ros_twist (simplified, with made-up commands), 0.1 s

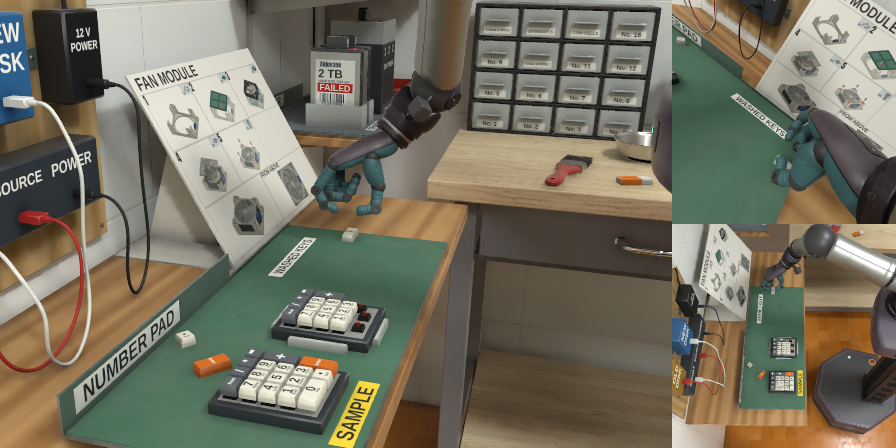R 581 -137 50, -2 21 -98, 90 42 7, 14, tips 17 27 107, 17 68 108, 6 43 74, -10 40 66, -21 39 60. Base. Camera 106 791 398, 44 -83 -33, -88 -47 1

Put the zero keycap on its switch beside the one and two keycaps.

twist: {linear: {x: 0.011, y: -0.027, z: -0.094}, angular: {x: 0.03, y: -0.06, z: -0.28}}
gripper: {position: 0.014}
thumb: {thumb_x: 0.000, thumb_y: 0.000, thumb_z: 0.000}
index: {index_x: 0.000, index_y: 0.000, index_z: 0.000}
middle: {middle_x: 0.000, middle_y: 0.000, middle_z: 0.000}
ring: {ring_x: 0.000, ring_y: 0.000, ring_z: 0.000}
little: {little_x: 0.000, little_y: 0.000, little_z: 0.000}
cmd_vel: {linear: {x: 0.000, y: 0.000}, angular: {z: 0.00}}
